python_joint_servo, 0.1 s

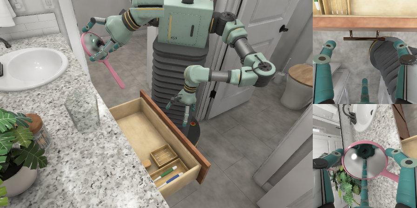R joints 131 6 -135 71 -133 140 84, 565 -258 1227, 3 -80 -61, 18 60 -78, 108, tips 0 -63 147, 55 30 147, -53 29 147. L joints 75 30 -96 118 -142 95 -43, 417 76 836, 10 -10 -99, -25 -96 7, 142, tips 0 82 147, 71 -41 147, -71 -41 147. Torso joints 369. Camera 1124 70 1516, -73 -14 -67, -22 97 4
right.servo_j([2.287, 0.110, -2.358, 1.233, -2.318, 2.447, 1.459])
right.gripper.move(0.108)
right.move_thumb(0.000, -0.063, 0.147)
right.move_index(0.055, 0.030, 0.147)
right.move_middle(-0.053, 0.029, 0.147)
left.servo_j([1.315, 0.527, -1.668, 2.067, -2.474, 1.655, -0.744])
left.gripper.move(0.142)
left.move_thumb(0.000, 0.082, 0.147)
left.move_index(0.071, -0.041, 0.147)
left.move_middle(-0.071, -0.041, 0.147)
torso.move(0.369)

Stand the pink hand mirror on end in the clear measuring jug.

right.servo_j([2.250, 0.070, -2.454, 1.158, -2.408, 2.344, 1.325])
right.gripper.move(0.093)
right.move_thumb(0.000, -0.048, 0.148)
right.move_index(0.028, 0.017, 0.146)
right.move_middle(-0.028, 0.018, 0.145)
left.servo_j([1.237, 0.498, -1.698, 1.980, -2.531, 1.585, -0.747])
